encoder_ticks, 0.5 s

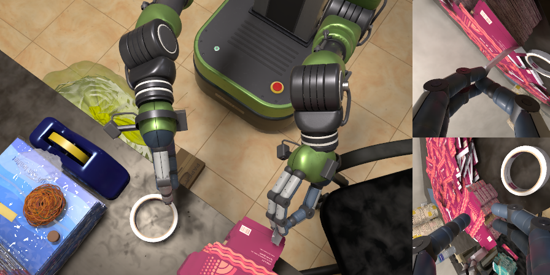R joints -26 36 79 36 -32 148, 756 180 155, 53 52 -67, -48 -47 -74, 26, tips 0 -22 146, 12 21 146, -12 21 146. L joints 9 14 114 -29 -85 -39, 688 371 138, 94 14 -30, -31 72 -63, 0, tips 0 1 144, 12 -3 146, -12 -4 146. Torso joints 433. Camera 842 321 836, -27 -20 -94, -60 80 1
1754,2458,2945,2459,1684,3727,26,0,-22,146,12,21,146,-12,21,146,2152,2208,3343,1720,1086,1605,0,0,1,144,12,-3,146,-12,-4,146,433

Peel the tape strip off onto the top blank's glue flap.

1754,2458,2945,2459,1683,3727,27,0,-22,146,12,20,147,-12,22,147,2088,2183,3308,1572,1147,1617,0,0,-8,139,12,5,142,-12,4,142,433
